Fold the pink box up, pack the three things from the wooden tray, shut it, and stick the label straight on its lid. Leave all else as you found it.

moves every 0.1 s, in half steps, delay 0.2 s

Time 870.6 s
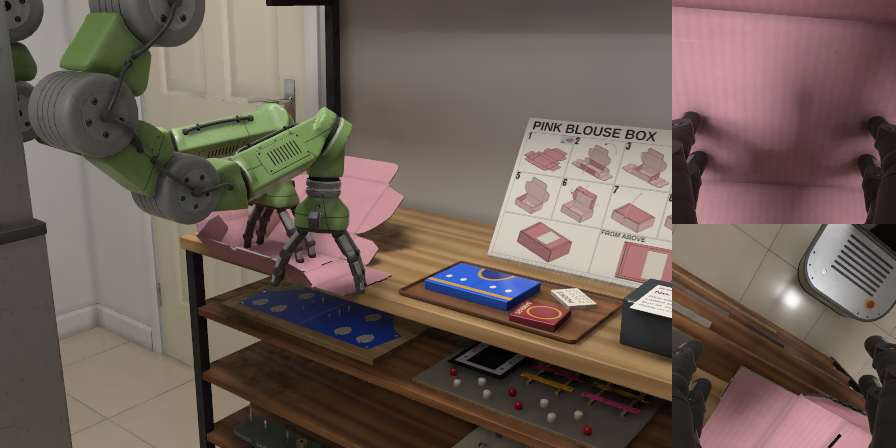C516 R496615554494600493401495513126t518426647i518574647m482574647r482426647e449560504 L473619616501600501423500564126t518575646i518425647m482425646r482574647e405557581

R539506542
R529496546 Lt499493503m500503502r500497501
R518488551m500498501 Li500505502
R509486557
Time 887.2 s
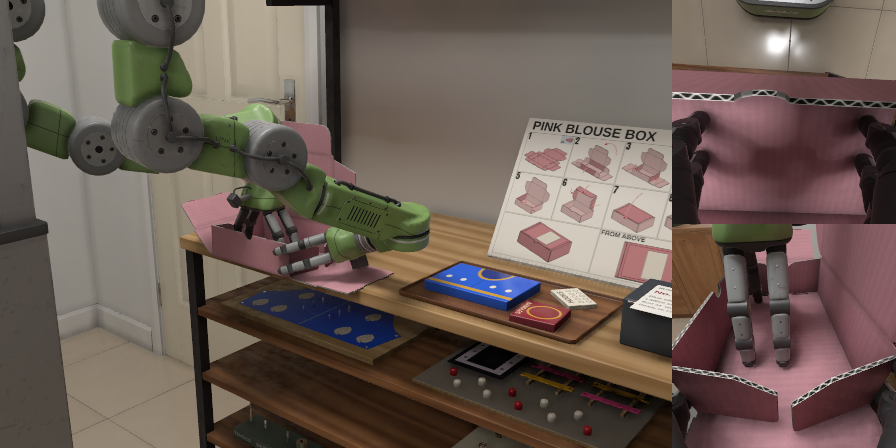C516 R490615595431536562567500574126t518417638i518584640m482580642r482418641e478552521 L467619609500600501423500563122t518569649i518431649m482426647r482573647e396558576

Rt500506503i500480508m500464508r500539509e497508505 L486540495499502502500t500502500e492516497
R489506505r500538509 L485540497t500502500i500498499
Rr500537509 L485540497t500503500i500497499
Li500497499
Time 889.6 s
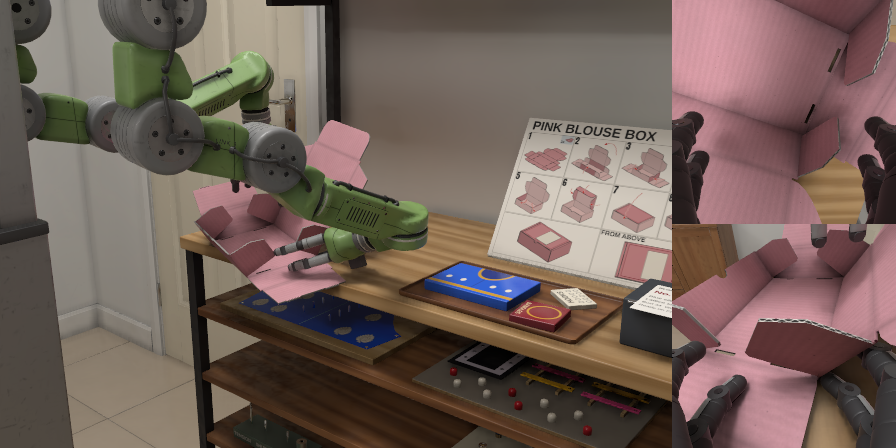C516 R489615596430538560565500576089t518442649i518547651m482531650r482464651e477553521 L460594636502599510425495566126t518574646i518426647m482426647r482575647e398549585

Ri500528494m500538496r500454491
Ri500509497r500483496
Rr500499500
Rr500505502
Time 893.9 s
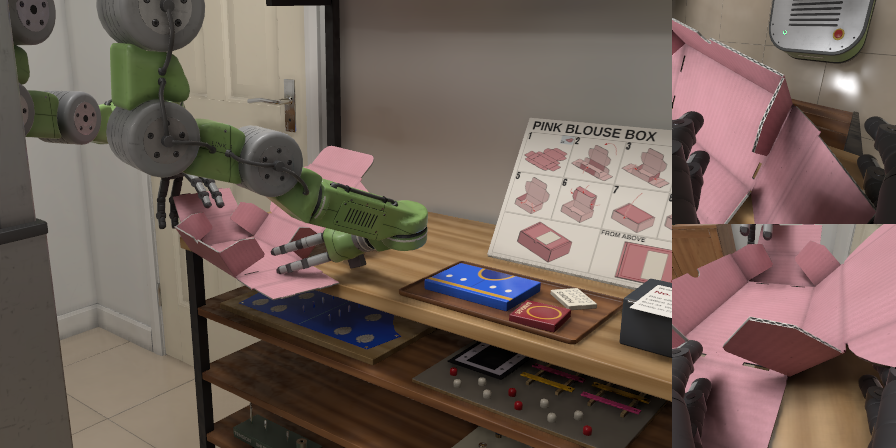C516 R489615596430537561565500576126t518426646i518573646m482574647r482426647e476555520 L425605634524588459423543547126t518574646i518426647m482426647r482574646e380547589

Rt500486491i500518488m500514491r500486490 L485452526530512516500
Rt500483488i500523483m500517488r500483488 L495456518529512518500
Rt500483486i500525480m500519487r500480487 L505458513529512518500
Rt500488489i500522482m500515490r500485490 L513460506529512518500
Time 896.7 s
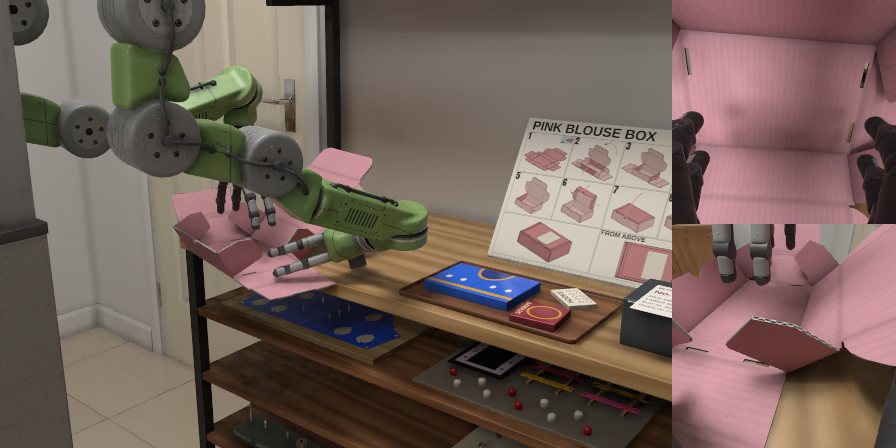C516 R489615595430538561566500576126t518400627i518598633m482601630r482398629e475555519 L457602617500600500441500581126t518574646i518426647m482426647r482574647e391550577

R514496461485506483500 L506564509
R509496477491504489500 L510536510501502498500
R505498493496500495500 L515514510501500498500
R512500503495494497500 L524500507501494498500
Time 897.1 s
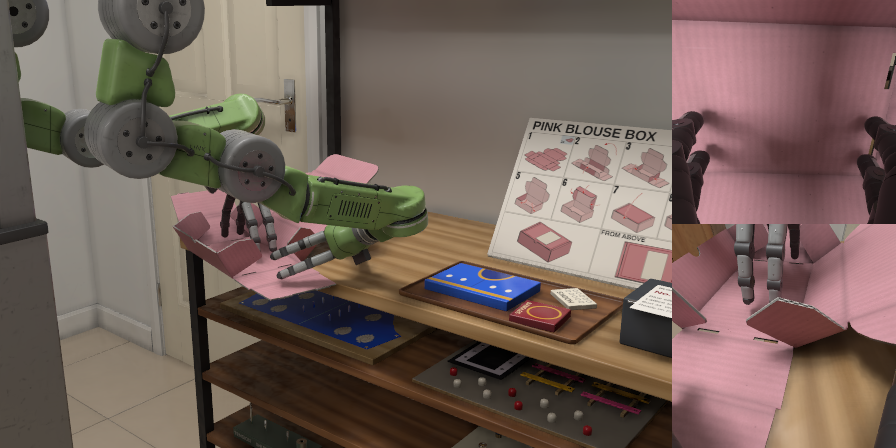C516 R493614588439552559569500572126t518400627i518598633m482601630r482398629e469555513 L458617619499600499445500584126t518574646i518426647m482426647r482574647e393556578

R526502508495488494500 L530498506501486498500
R534502511494484491500 L534500504500482500500
R535500509492484490500 L535498502500482500500
R534500507491486489500 L533498501500482500500
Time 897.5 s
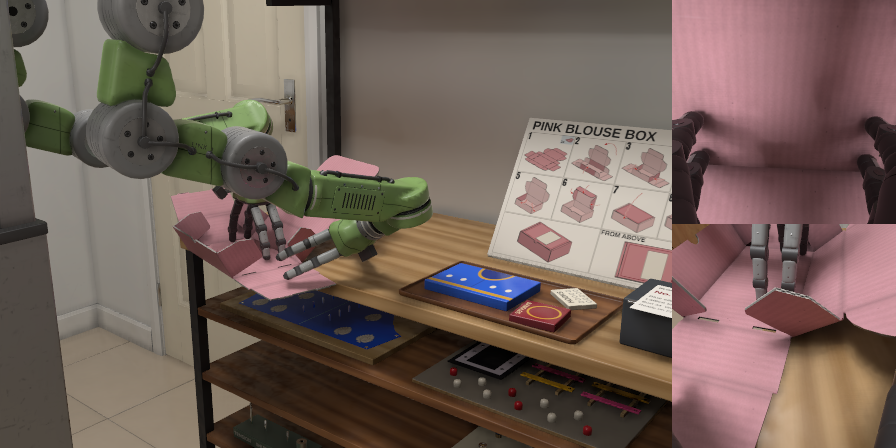C516 R497615588438556554565500576126t518400627i518598633m482601630r482398629e475553518 L463618621500600500440500580126t518574646i518426647m482426647r482574647e398554581

R533500505492486490500 L532498503501480498500
R533502505492486490500 L530498501501482498500
R532500507492486490500 L526496498501482498500
R519500504496492492500 L497492479500484500500
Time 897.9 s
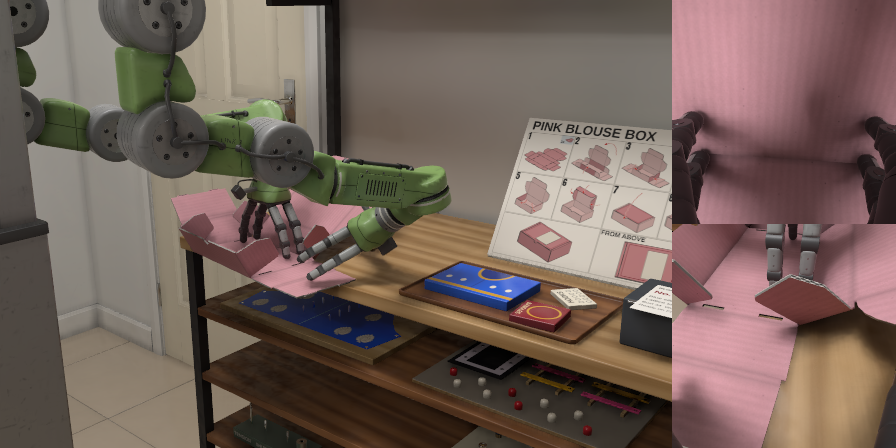C516 R504616590436563544557500582126t518400627i518598633m482601630r482398629e483550524 L471618621500600500430500571126t518574646i518426647m482426647r482574647e404552583

Re507496505 L465488459500486500500e463516472
L447492447
L448502448
L467524467
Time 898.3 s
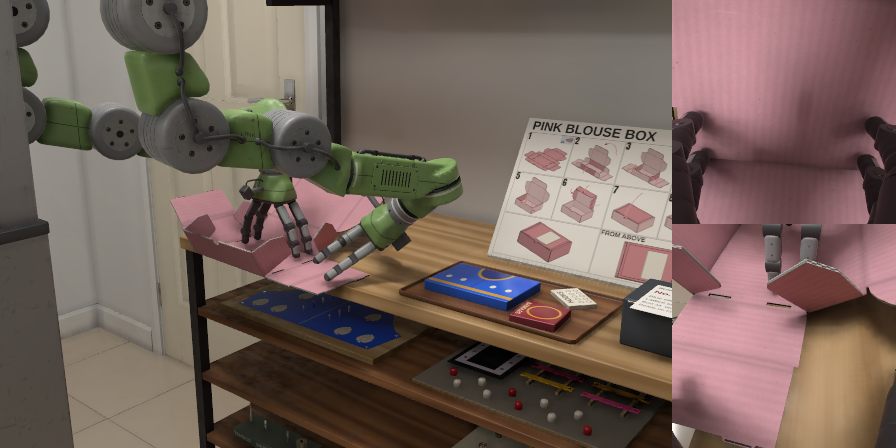C516 R508616590437567539553500585126t518400627i518598633m482601630r482398629e486549526 L469617616500600500422500563126t518574646i518426647m482426647r482574647e398554579

L488542489
L500534500
L497528501499498502500t500499501
hold
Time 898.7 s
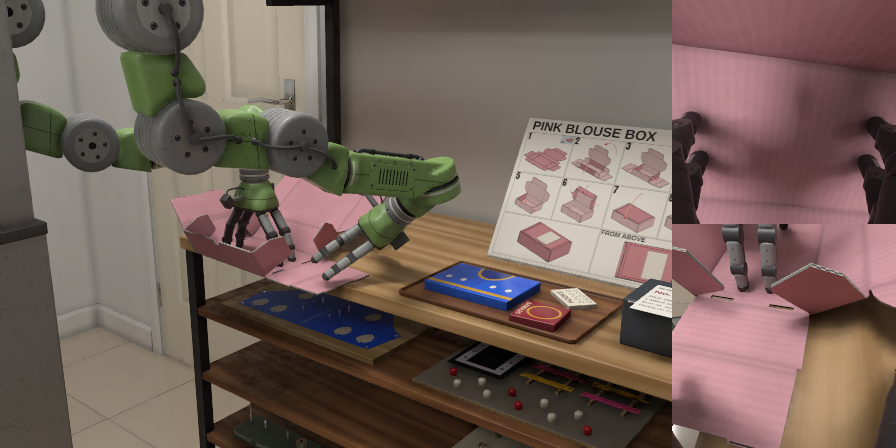C516 R508616590437567539553500585126t518400627i518598633m482601630r482398629e486549526 L464620610501600501422500563126t519575645i518425646m482426647r482575646e394556576

Lt500498502
Lr500497501
Lt499497501i500501500
R502502504 Lt499496501
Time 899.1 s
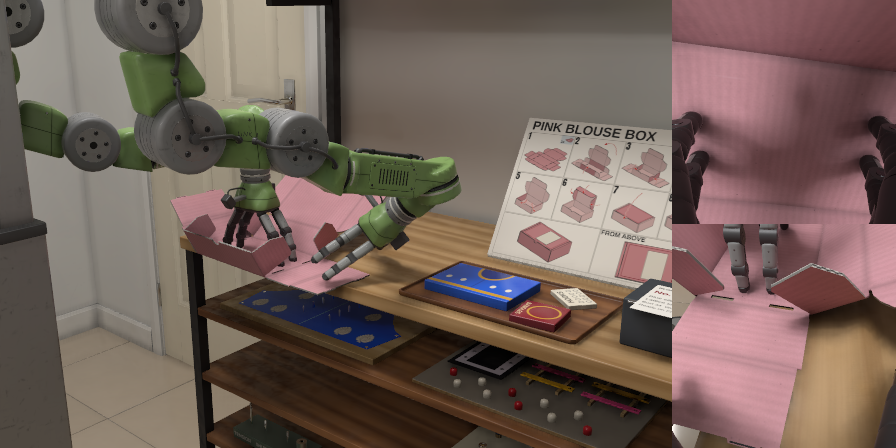C516 R508616590437567539553500585126t518400627i518598633m482601630r482398629e486549526 L464620610501600500422500563126t519576646i518425646m482426647r482576646e395556576

Lr500496502
R502502504 Lt499496502i500502501
Lr500496502
Lt499495502
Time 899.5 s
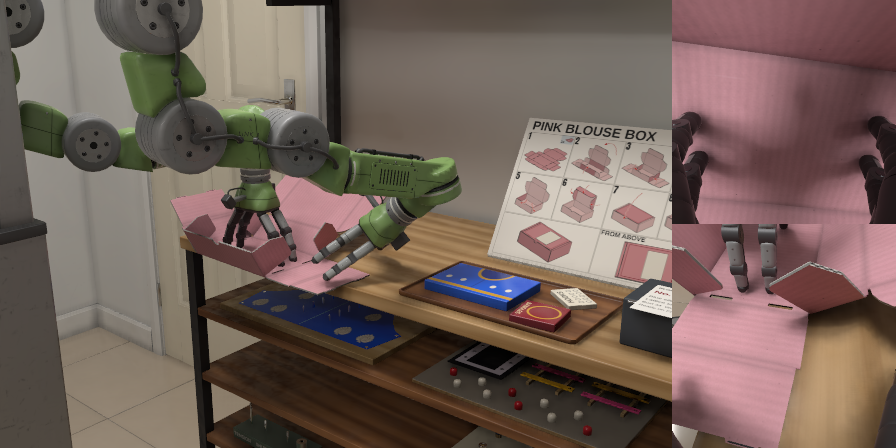C516 R508616590437567539553500585126t518400627i518598633m482601630r482398629e487549526 L464620610501600501422500563126t519576646i518425646m482425646r482575646e395556576

R501500503 Lt499495502i500503501r500495502
R486500510 Li500503502
R455502523500502500500 Lt499494502
R431504533 Li500504502m500502501r500495502
R425502543502502504500
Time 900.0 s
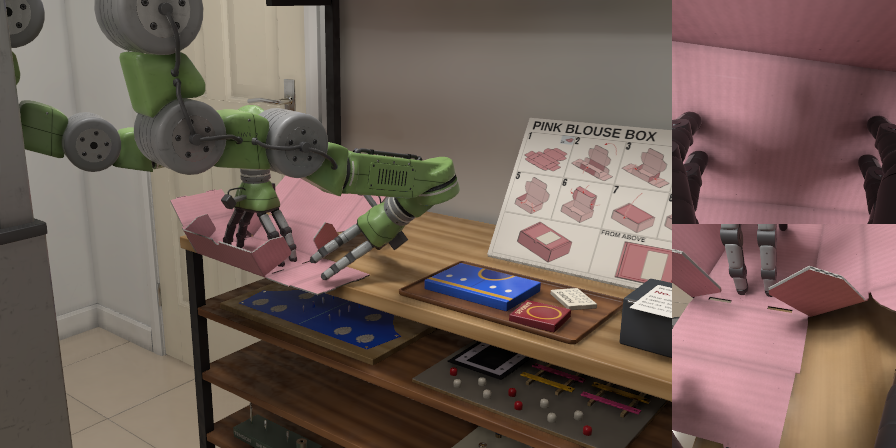C516 R504616592437567540553500585126t518400627i518598633m482601630r482398629e483550526 L464620610500600501422500563126t519575646i518425646m482425646r482575646e395556576

R435500535507500512500 Lt499494503r500494502
R450498512513498521500i500505494
R459496489518496527500i500506493 Lt498493503i500505502
R462496474521496529500i500505493 Lm500502501
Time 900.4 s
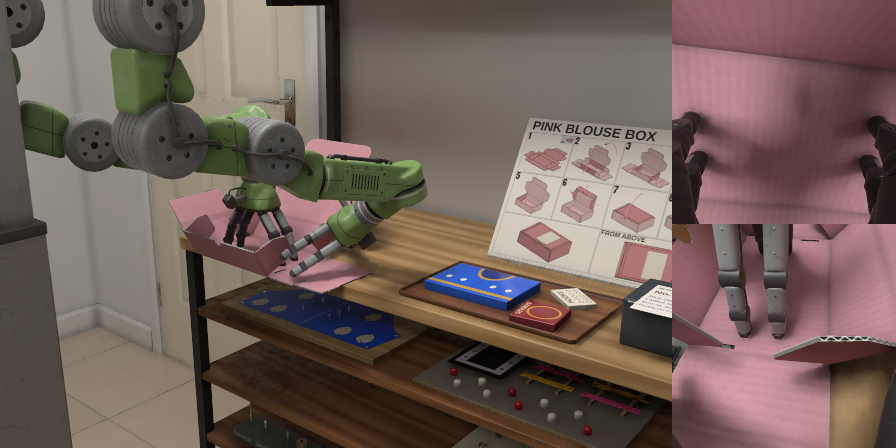C516 R491616597433561543555501584126t518400627i518599632m482601630r482398629e477552525 L464619611501600501421500561126t519576646i518425646m482425646r482575646e395556576

R460500466524498526500i500503494 Lm500502501
R457512463526500515500i500502494 Lt498492503r500493503
R455516477523508506500i500503492
R459508503511522502500i500503492 Lt498492502
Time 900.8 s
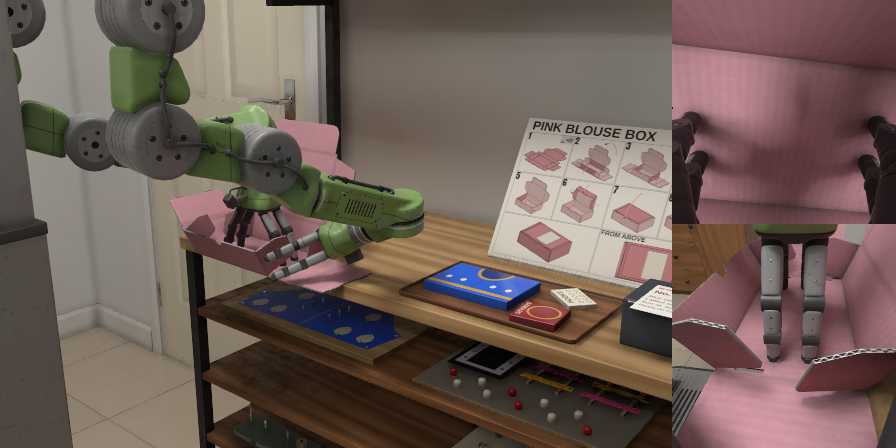C516 R483616591425541552555496583126t518400627i518605627m482601630r482398629e474555520 L464619611500600501421500561126t519575646i518425646m482425646r482575646e395556577

R468500522501526503500i500503492 Lt498491502i500506502m500503501
R486494524495518504500i500502494
R499492523494510505500i500501494 Lt499491503
R505490525494506505500i500500495m500502499
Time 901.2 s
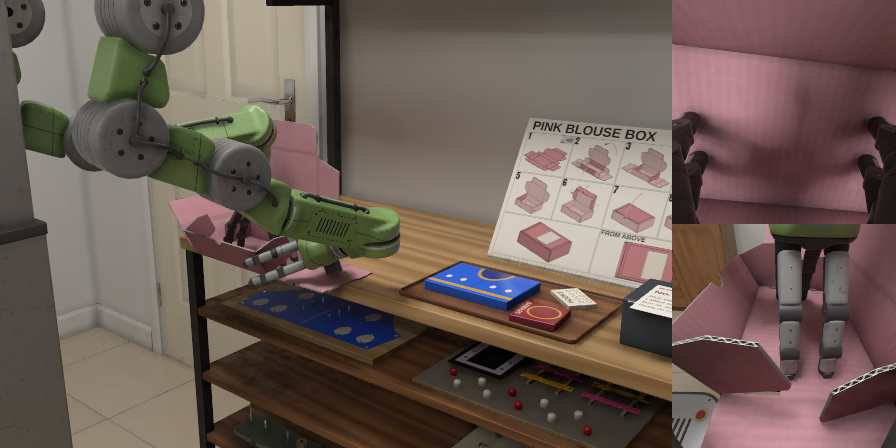C516 R478616594433537564568495573126t518400627i518611620m482601629r482398629e464558513 L464620611501600501421500561126t518575646i518425646m482425646r482574647e395556577

R505492521495504504500i500500495m500502499
Ri500500496 Li500507503
Ri500500495m500499500 Lt499490504r500493503
Rt501499499i500500495 Lm500503502
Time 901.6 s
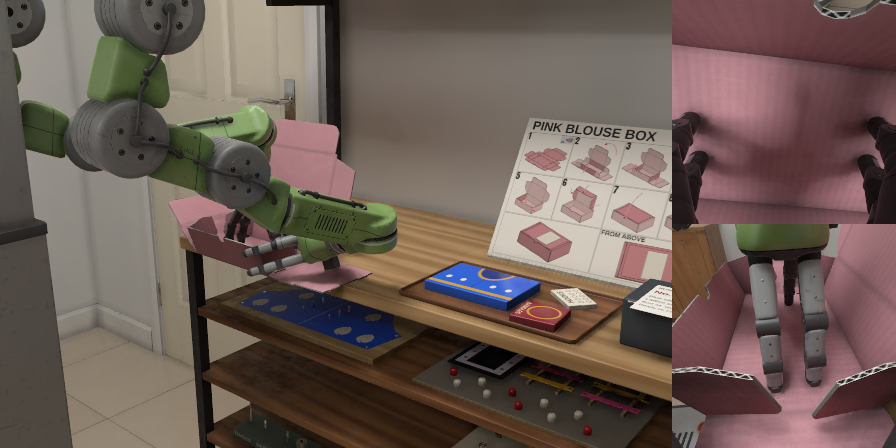C516 R479615597434537566571500570126t518400627i518613618m482603628r482398629e465557514 L464620611501600501421500561126t518575646i518425646m482426646r482575646e395556576

Rt501499500i500500496
Rt500501501i500487510m500495503r500506504 Li500508503m500504502
Ri500478517m500490506r500512507 Lm500504501r500493502
Rt500501500i500490509m500487508r500513508 Lt499490503
Ri500494505m500488508r500512508 Li500508503r500492502
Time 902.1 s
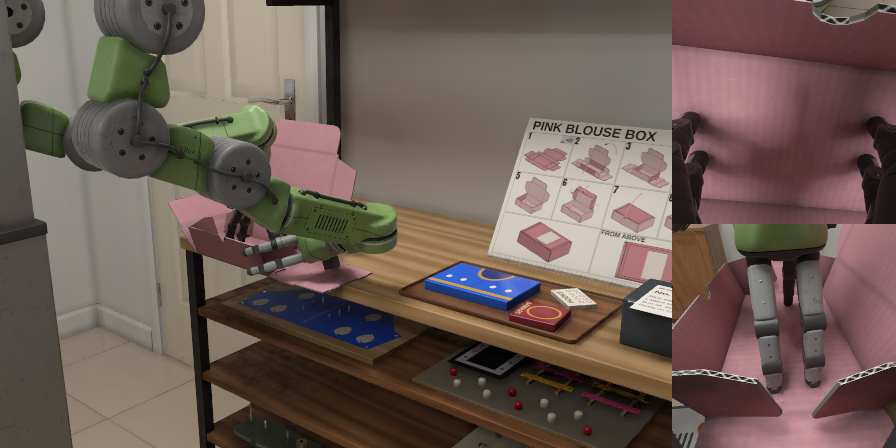C516 R479615597435537566571500570126t518399627i518610621m482598632r482402631e465557514 L464619611501600501421500561126t518575646i518425646m482426647r482574647e395556576

Rt500499500m500499501r500512508 Lt500489503
R495502504498498499500m500502498r500512508
Rt500505504i500495504m500492505r500503502 Lt500489504
Rt500508506i500491507m500486508r500504502 Li500509503
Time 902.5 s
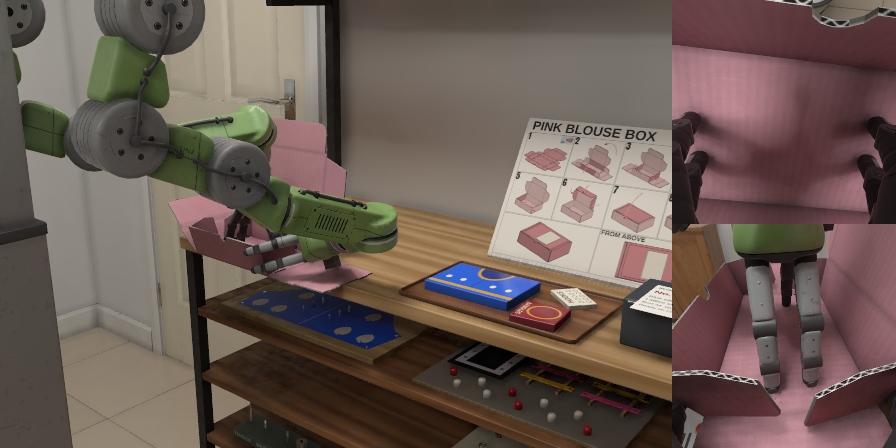C516 R479615597435537566571500570126t518399627i518603628m482592635r482415640e465557514 L464619611501600501421500561126t518575646i518425646m482426646r482574646e395556577

Rt500506504 Lm500504502
Rr500506502 Lt499488504
Rt500501500i500493505m500488506r500506502 Lr500493503
Rm500488506 Li500509504
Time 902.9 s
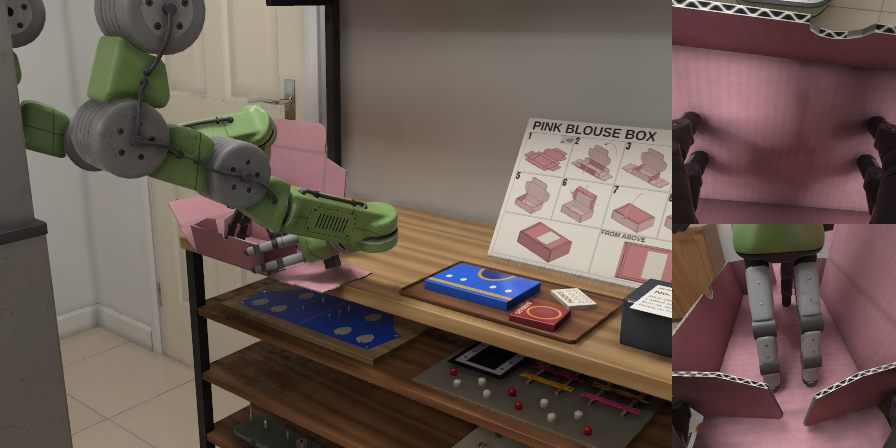C516 R479615597435537566571500570126t518405631i518600630m482590637r482416641e465557514 L464619611501600501421500561126t519575646i518425646m482426647r482574646e395556577

Li500510504
Ri500496503m500488506
hold
Rm500488506 Lt499487503m500504501
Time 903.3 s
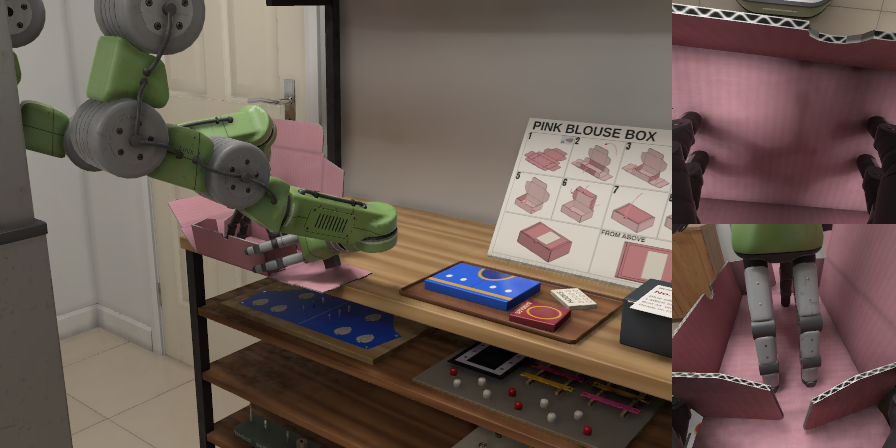C516 R479615597436537567572499570126t518404631i518598632m482589637r482418641e464557514 L464619611501600501421500561126t518574646i518425647m482426646r482574647e395556576

Rt500499500 Lt499487503
Rm500487506 Lt500487504
Ri500497503 Lr500494502
hold
L492528494i500511503
Rt500501501i500494504m500486507r500506503
Rt500502501i500493505m500485508r500508504
Ri500493505m500483508r500509504
Rt500505504i500492506m500486507r500511505 Li500511504
Rt500505504i500491506m500485507r500512505
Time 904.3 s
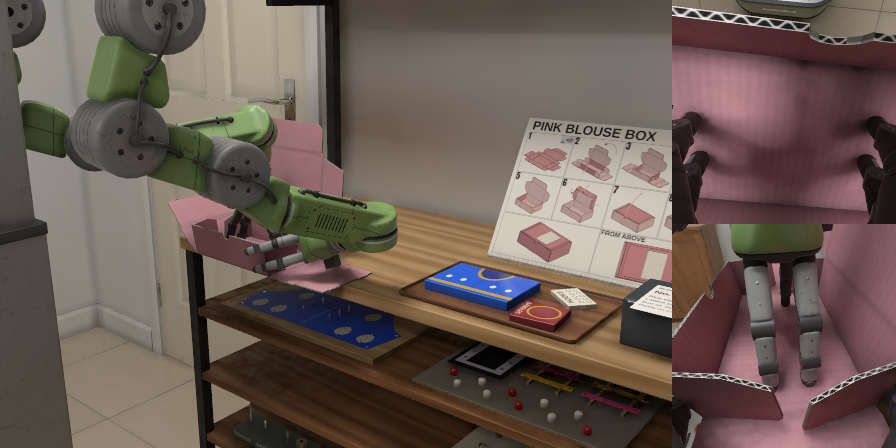C516 R479615597436537567572499570126t518405631i518597632m482588638r482418641e464557514 L464619611501600501421500562126t518574646i518426646m482426646r482574647e395556576

Rt500505503i500491506m500483507r500513505
Rt500504502i500490506m500482508r500514505 Lm500503502
Rt500504502i500490506m500481508r500514505
Ri500489506m500480508r500515505
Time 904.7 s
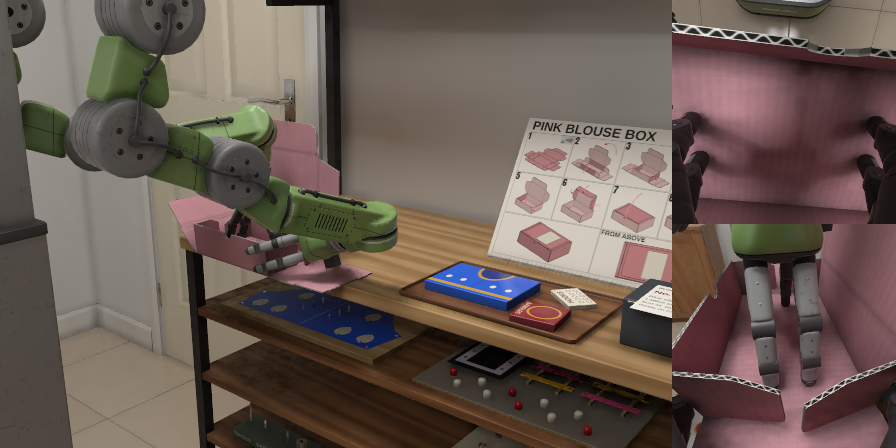C516 R480614597436537567572499570126t518411635i518593635m482587638r482421642e464557514 L464619611501600501421500562126t518574646i518426646m482426646r482574647e395556577

Rt500503502i500489507m500478509r500517506 Li500511504
Rt500503501i500488507m500477509r500518506 Lr500495502
R492504502t500504501i500487507m500476509r500520506
Rt500504501i500485508m500475509r500521506 Li500511504
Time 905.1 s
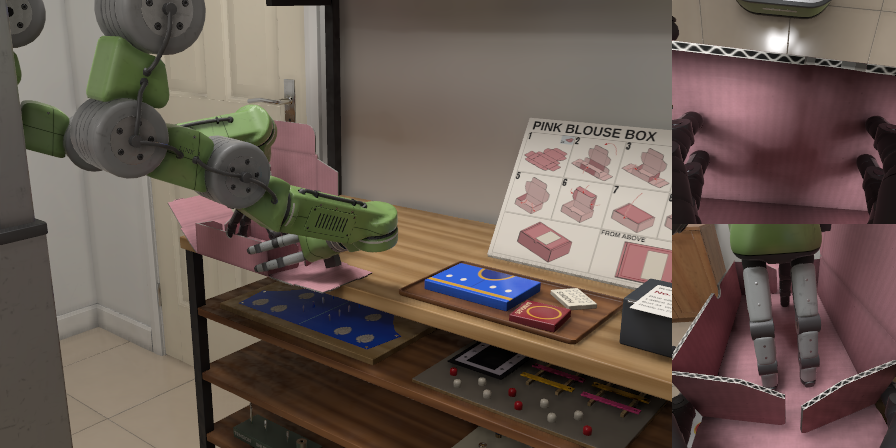C516 R480614597436537567572500569126t518415637i518591637m482585639r482422643e464557514 L464619611501600501421500562126t518574646i518426646m482426647r482574647e395556576

Rt500503502i500484509m500473510r500523507
Rt500503502i500483509m500472510r500524507 Lt499487505m500503501
R499500502500500500500t500503502i500482509m500470510r500526507
Rt500504501i500480509m500469509r500528507 Li500511504
R496500502t500505502m500468510r500531508
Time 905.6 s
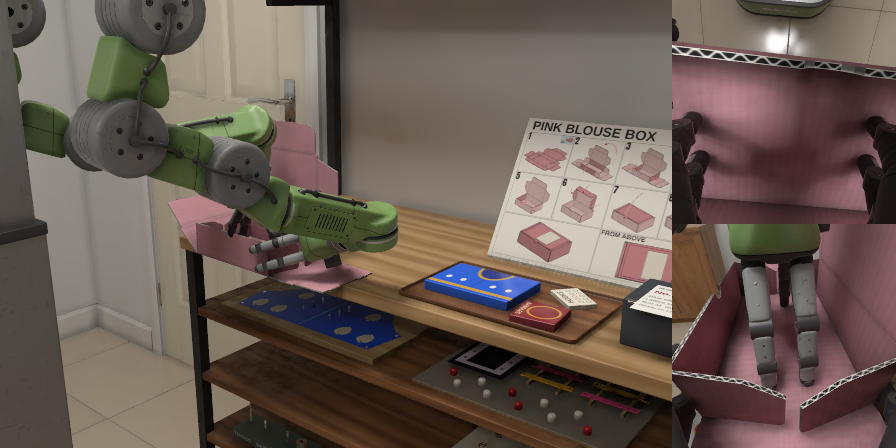C516 R480614597436537568573499569126t518419639i518588638m482584640r482422643e464557514 L464619611501600501421500562126t518574647i518426647m482426647r482574647e395556576

Ri500481509m500467510r500533508
Ri500485508m500473509r500528508 Lt500487503
Rt500501501i500494503m500490504r500510504
Rt500499500i500499500m500501500r500499500 Lt500488503
Rt500498499i500500499m500501499r500499499 Lm500503501r500496502
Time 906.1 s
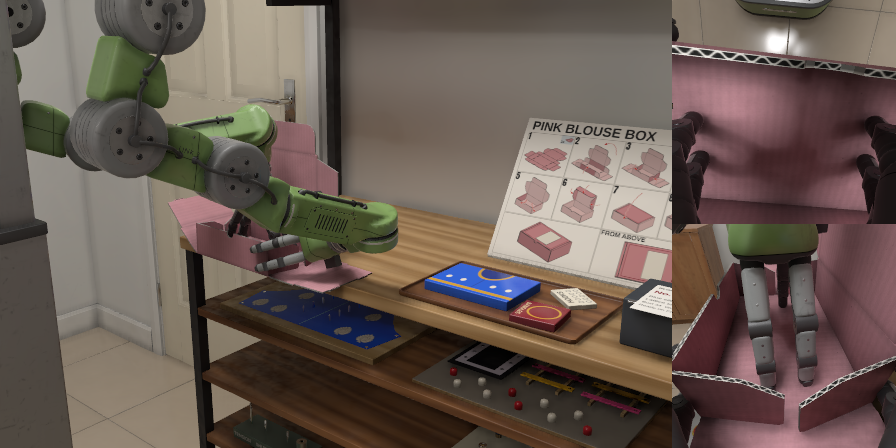C516 R480614597436536568573499569126t518420639i518588638m482584640r482421642e464557514 L464619611500600501421500562126t518574647i518426647m482426647r482573647e395556577

Rt500498498i500500499m500501499r500498499
Rt500498498i500501500m500501499r500498499
Rt500494495i500504497m500506496r500493495
Rt500485491i500510494m500511494r500485491
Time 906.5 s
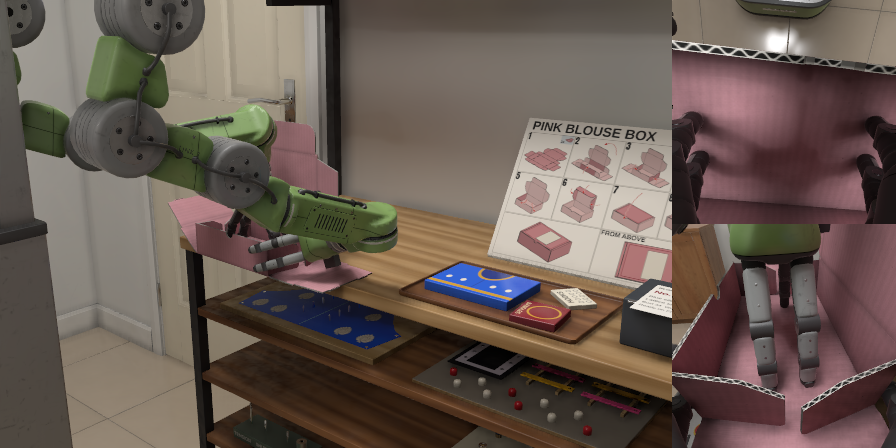C516 R480614597436537567572500569126t518417637i518591636m482588637r482419641e464557514 L464619611501600501421500562126t518574647i518426647m482426647r482574647e395556576

Rt500483489i500509494m500511494r500485492 Lt499489504
Rt500485490i500507495m500506496r500490494 Li500512504m500503500r500496501
Rt501490493m500501499r500496497
Rt501491493i500502499
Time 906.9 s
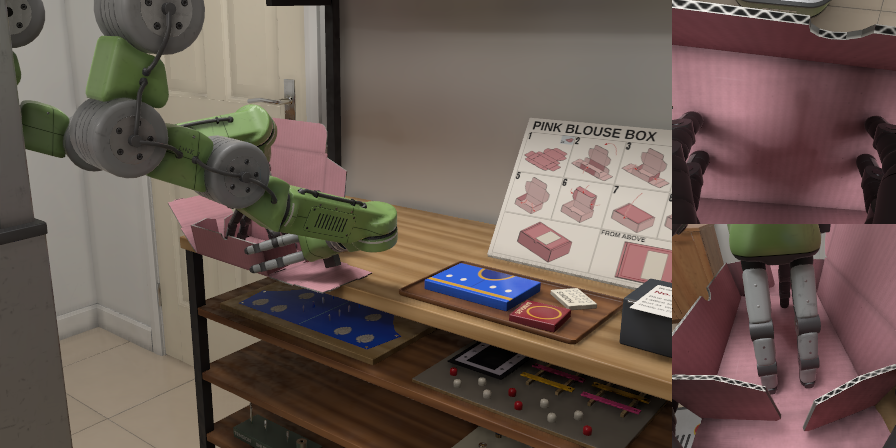C516 R480614597436537567572500569126t518401628i518601629m482599631r482403632e464557514 L464619611501600501421500562126t518574647i518426647m482426646r482574647e395556576

Rt501500500i500498502m500497502r500503502
R495502504502496501500t500506504i500492507m500493505r500507505 Lm500502501
R492504509502492504500t499507504i500489508 Lm500502502
R489504512504492505500
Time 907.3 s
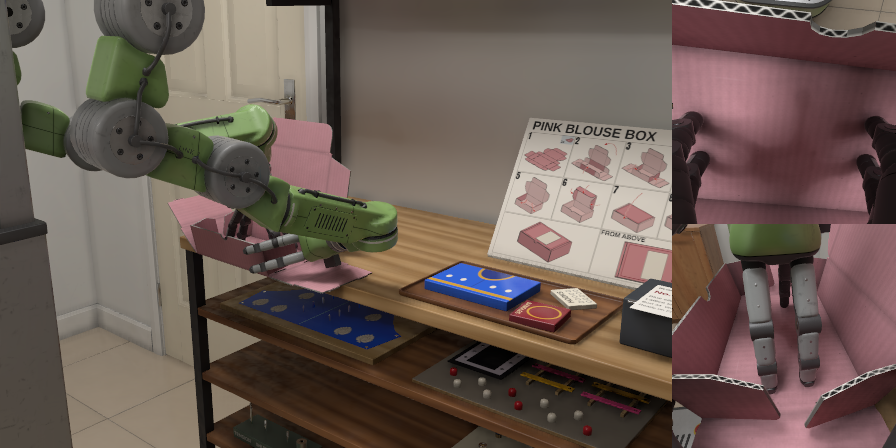C516 R479614597435536567572500570126t519399628i518603628m482595633r482405634e465557514 L464619611500600501421500562126t518574647i518426647m482427646r482574647e395556577

R488502514505492503500t499502501 Lt500490503
R489502512 Lr500496501
Rt500501501i500493505
R491502506i500496504m500501500r500499500 Lr500496502
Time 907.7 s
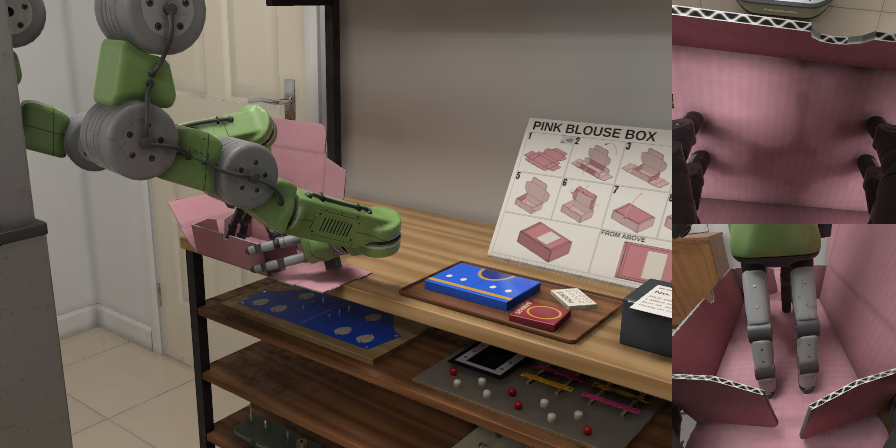C516 R479614599432532566569500572126t518402629i518599631m482592636r482409636e468558517 L465619611501600501421500562126t518575647i518427647m482427647r482574646e395556577

Rt500500501i500498502m500503499r500498499 Lm500501500
R491502506498498499500t500501501i500496503m500501499r500501500 Li500511503
Rt500502502i500492506m500498501r500504502
Rr500502501
R492502504i500494505 Li500510504m500500501
Rt501503502
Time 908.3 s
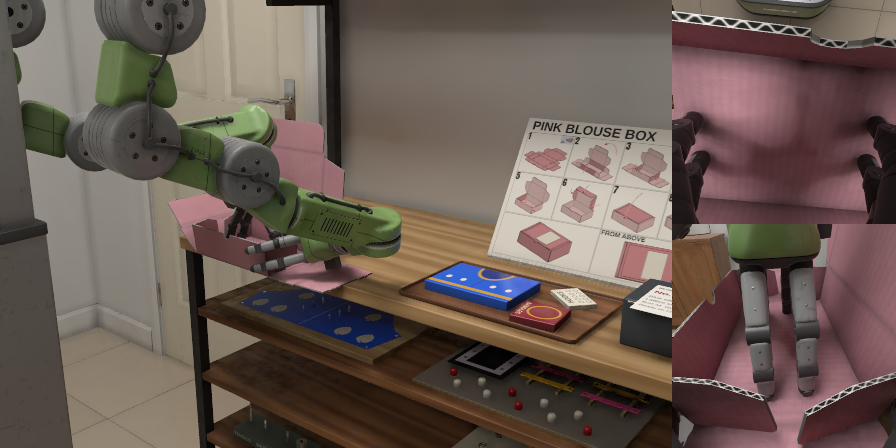C516 R479614599432532566569500572126t518401629i518600630m482592636r482409636e468558517 L465619611501600501421500562126t518575646i518426646m482427647r482574647e395556577

hold
hold
hold
Lm500500499
Rt500501501i500492506 Li500510503
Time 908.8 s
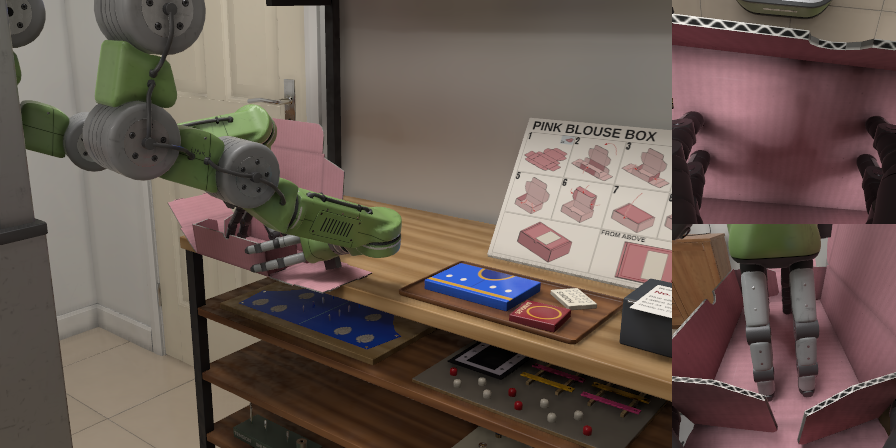C516 R479614599432532566569500572126t519402629i518601630m482592636r482409636e468558517 L464619611501600501421500562126t518574647i518426647m482426647r482574647e395556576

hold
Lr500496501
hold
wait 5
Rt499502502i501494505 Lm500499500
